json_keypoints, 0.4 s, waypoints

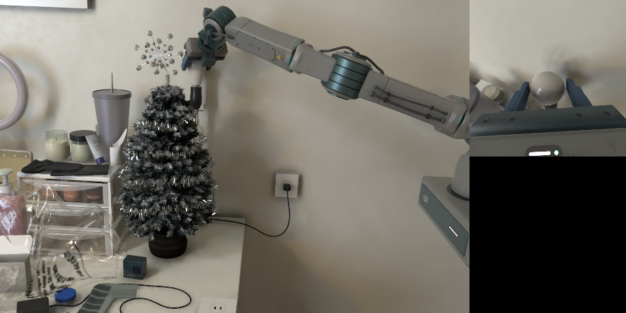R 815 -293 501, 37 -73 -58, -89 -45 0, 65. Camera 623 1154 668, 4 -96 -29, -100 -6 4
{"arm": {"points": [770.7, -205.0, 570.3, 852.9, -273.4, 501.2, 776.9, -311.7, 501.2]}}

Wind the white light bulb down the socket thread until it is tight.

{"arm": {"points": [738.2, -233.1, 573.0, 841.3, -258.6, 502.8, 789.4, -326.1, 502.8]}}
